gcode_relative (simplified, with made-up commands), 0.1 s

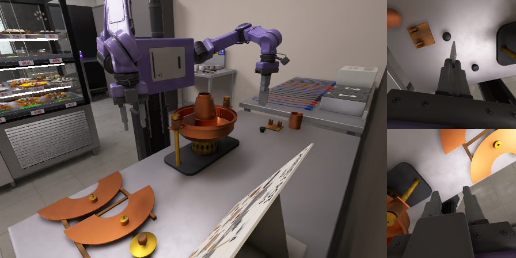R 429 -339 223, 0 0 -100, -28 -96 0, 40. L 471 306 231, 0 1 -100, -32 -95 -1, 2. Base. Camera 970 -562 455, -70 59 -41, 65 76 -2

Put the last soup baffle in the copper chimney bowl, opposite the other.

T2 G91 G1 X-2.1 Y-9.5 Z6.5 A0.0 B0.0 C4.4 S0.4
